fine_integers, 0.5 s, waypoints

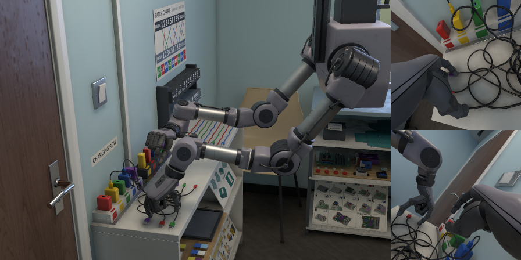R 647 70 140, 27 68 -68, 21 64 74, 8, tips 21 28 125, 22 67 125, 5 34 76, -11 32 67, -26 33 61. L 610 232 24, -14 -5 -99, -94 -30 15, 47, tips 15 -4 123, 24 -88 124, 5 -43 74, -11 -40 66, -27 -38 60. Base. Camera 408 1568 785, 6 -94 -34, -100 -6 -3
64696,7031,14038,4608,26922,11736,773,2100,2754,12457,2221,6660,12545,500,3394,7625,-1058,3230,6715,-2599,3273,6074,61021,23150,2362,24336,-17823,-1255,4660,1511,-425,12286,2429,-8822,12438,500,-4350,7373,-1129,-3988,6560,-2712,-3798,5967,0,0,0

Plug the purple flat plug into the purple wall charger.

64705,7032,14041,4604,26924,11737,790,2074,2736,12437,2245,6653,12547,500,3374,7669,-1011,3167,6789,-2629,3273,6076,61679,22920,3116,24337,-17832,-1246,4687,1537,-472,12289,2466,-8852,12438,500,-4325,7340,-1154,-4014,6492,-2719,-3804,5942,2,7,0
